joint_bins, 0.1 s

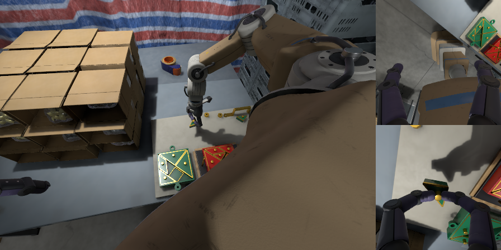R joints 79 54 -118 95 -53 -10 -32, 331 -402 106, 1 -1 -100, -95 32 -1, 7, tips 0 -13 129, 0 12 130. L joints 134 18 -84 120 -83 45 -72, 253 128 503, 0 0 -100, 0 -100 0, 126, tips 0 75 146, 0 -74 147. Torso joints 623. Base. Head -48 56. Camera 63 -55 730, 37 -41 -83, -74 -67 0

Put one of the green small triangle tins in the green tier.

132 121 118 141 131 121 108 0 128 128 128 128 128 128 128 128 128 128 128 128 128 255 128 128 128 128 128 128 129 128 128 128 128 128
